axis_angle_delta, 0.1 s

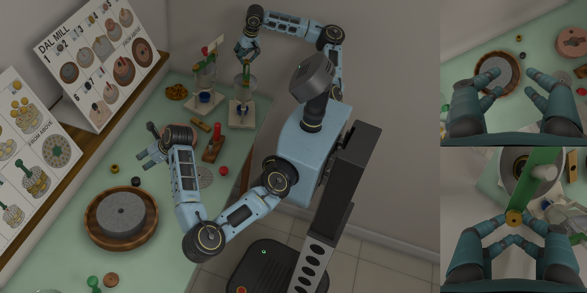R 483 -419 260, 14 -8 -99, 62 79 2, 20, tips 19 -17 129, 19 18 131, -19 5 125, -19 -5 125. L 467 282 300, 55 -7 -83, -27 -96 -10, 39, tips 18 27 131, 19 -28 131, -19 -27 131, -19 27 131. Base. Camera -149 1011 1386, 31 -61 -73, -87 -49 4

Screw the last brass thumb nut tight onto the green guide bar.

right position: -0.4 -0.3 0.1; rotation: 0.00 0.00 -1.00 17.0; gripper: 0.5; thumb: 0.0 3.1 -1.8; index: 0.0 -4.7 -3.5; middle: 0.0 -3.0 -2.4; ring: 0.0 3.0 -2.4
left position: 0.0 0.0 0.0; rotation: -0.95 -0.32 -0.03 0.1; gripper: 3.9; thumb: 0.0 0.0 0.0; index: 0.0 0.0 0.0; middle: 0.0 0.0 0.0; ring: 0.0 0.0 0.0
base: 0.0 0.0 0.0
